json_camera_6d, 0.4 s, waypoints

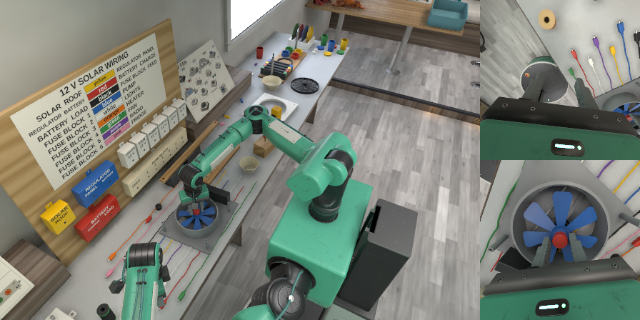R -180 207 1325, 0 71 70, -94 24 -25, 34. L -242 394 954, -1 72 70, -37 -65 66, 56. Base. Camera 1160, 1 -71 -70
{"right": {"position": [-0.180, 0.207, 1.325], "rotation": [0.346, 0.661, -0.666, -0.938, 0.241, -0.248], "gripper": 0.034}, "left": {"position": [-0.242, 0.394, 0.954], "rotation": [-0.930, 0.249, -0.269, -0.367, -0.652, 0.664], "gripper": 0.056}, "base": [0.000, 0.000, 0.000]}

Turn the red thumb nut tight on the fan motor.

{"right": {"position": [-0.180, 0.206, 1.325], "rotation": [0.884, 0.331, -0.329, -0.467, 0.618, -0.633], "gripper": 0.022}, "left": {"position": [-0.242, 0.394, 0.954], "rotation": [-0.930, 0.249, -0.269, -0.367, -0.651, 0.665], "gripper": 0.056}, "base": [0.000, 0.000, 0.000]}
